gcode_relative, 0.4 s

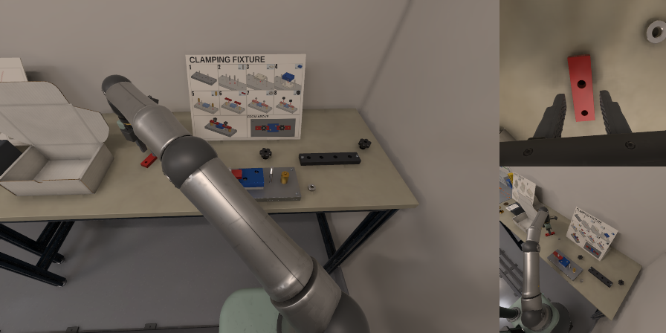R 549 479 42, 0 0 -100, -43 -90 0, 40. Camera 11 147 547, 66 -2 -75, -4 -100 0

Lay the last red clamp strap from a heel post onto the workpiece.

G91 G1 X0.8 Y-0.5 Z-23.6
